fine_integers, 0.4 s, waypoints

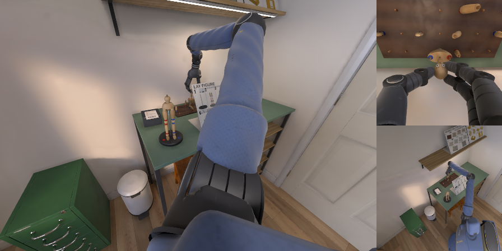R 383 -1123 145, 16 -13 -98, 71 70 3, 18, tips 0 -20 176, 15 20 178, -15 20 178. Base. Head -72 32. Camera 80 -95 460, 26 -80 -54, -95 -31 0
38285,-112292,14484,11419,27090,-824,1824,0,-2044,17587,1517,2041,17760,-1517,2020,17762,0,0,0,-12528,5580

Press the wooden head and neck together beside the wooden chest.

38334,-112340,13341,11621,27080,-745,310,0,-432,16975,1517,741,17263,-1517,815,17353,-5,1,0,-12524,5580
